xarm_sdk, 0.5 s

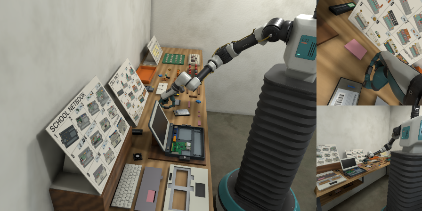R 304 -638 23, -3 4 -100, 61 -79 -5, 18, tips 17 24 107, 17 68 108, 7 45 63, -10 42 56, -22 42 51. Base. Camera 1413 114 810, -70 -52 -50, -61 79 3
arm.set_servo_cartesian([304.0, -638.4, 22.6, -177.1, -0.1, 38.0])
arm.set_gripper_position(156)
arm.move_thumb(17.5, 24.0, 106.8)
arm.move_index(17.0, 68.4, 107.9)
arm.move_middle(6.5, 44.8, 62.9)
arm.move_ring(-10.1, 41.7, 56.3)
arm.move_little(-21.9, 41.7, 50.7)
base.move(0.0, 0.0, 0.0)

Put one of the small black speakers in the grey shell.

arm.set_servo_cartesian([358.7, -559.8, 67.1, -177.3, -0.1, 36.7])
arm.set_gripper_position(21)
arm.move_thumb(18.0, 34.9, 102.6)
arm.move_index(18.6, 57.4, 103.0)
arm.move_middle(6.6, 44.3, 63.2)
arm.move_ring(-10.6, 42.2, 55.9)
arm.move_little(-21.6, 42.0, 50.3)
